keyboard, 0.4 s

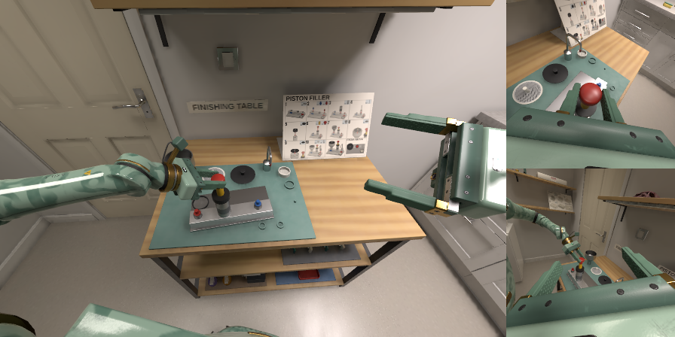R 197 180 213, -87 7 48, 42 -39 82, 110. L -102 398 347, 68 57 45, 55 0 -83, 38. Base. Camera 625, 0 71 70, 100 0 0

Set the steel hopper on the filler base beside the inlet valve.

L> a1 z17
